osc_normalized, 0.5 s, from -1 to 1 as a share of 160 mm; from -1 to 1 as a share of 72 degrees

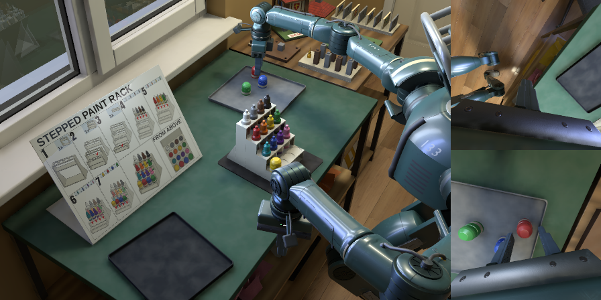R 416 -700 803, 1 0 -100, -19 -98 0, 50. L 429 163 883, 0 0 -100, 96 -27 0, 0. Base. Camera 564 838 1766, -1 -75 -66, -100 2 0

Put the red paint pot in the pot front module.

[0.005, -0.002, -0.085, 0.000, -0.002, 0.001, 0.99, 0.000, 0.000, 0.000, 0.000, 0.000, 0.000, 1.00, 0.000, 0.000, 0.000]
